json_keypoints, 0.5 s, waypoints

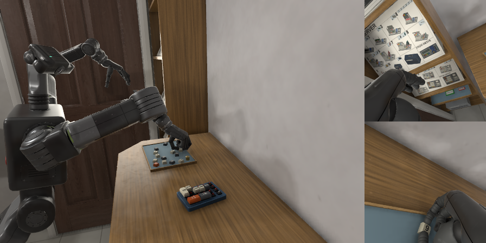R 574 -93 10, 0 0 -100, 80 -60 0, 5, tips 18 32 107, 18 60 109, 6 43 68, -10 40 60, -21 40 54. L 407 275 310, 0 0 -100, -100 0 0, 96, tips 15 12 123, 21 -106 124, 4 -106 125, -13 -107 122, -28 -104 102. Base. Camera 118 -959 451, 46 84 -29, 87 -49 -5
{"right": {"points": [573.7, -92.9, 129.6, 563.6, -85.4, 9.7, 583.4, -100.3, 9.6], "thumb": [17.8, 32.0, 106.8], "index": [17.9, 60.2, 108.7], "middle": [6.2, 43.4, 67.7], "ring": [-9.8, 39.9, 60.1], "little": [-21.1, 39.8, 54.4]}, "left": {"points": [406.8, 275.0, 429.5, 348.7, 274.6, 309.6, 464.7, 274.8, 309.5], "thumb": [15.0, 12.0, 123.1], "index": [21.1, -105.6, 124.2], "middle": [4.0, -106.2, 125.3], "ring": [-12.6, -106.9, 121.5], "little": [-28.2, -104.4, 102.2]}, "base": [0.0, 0.0, 0.000]}

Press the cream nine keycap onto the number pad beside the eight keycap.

{"right": {"points": [572.9, -94.4, 128.6, 564.7, -88.4, 8.6, 580.7, -100.4, 8.6], "thumb": [18.7, 43.0, 101.5], "index": [20.0, 49.3, 103.1], "middle": [6.2, 44.4, 62.7], "ring": [-9.8, 40.9, 57.6], "little": [-21.2, 40.8, 52.0]}, "left": {"points": [406.8, 274.9, 429.5, 348.8, 274.6, 309.5, 464.8, 274.8, 309.5]}, "base": [-0.2, -0.1, 0.000]}
